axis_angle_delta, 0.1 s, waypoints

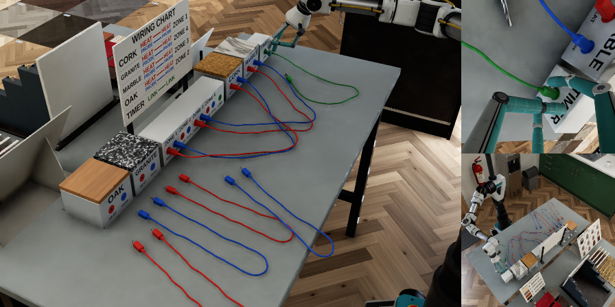R 732 -595 45, 46 -5 -89, 88 -9 46, 39, tips 0 37 173, 18 11 200, -17 10 200. Base. Camera 284 1056 936, 27 -73 -62, -94 -35 0

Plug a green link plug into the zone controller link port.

position: -0.9 0.3 1.5; rotation: -0.25 0.38 -0.89 0.9; gripper: 3.8; thumb: 0.0 0.0 -0.1; index: 0.0 0.0 0.0; middle: -0.1 0.0 0.0
base: 0.0 0.0 0.0
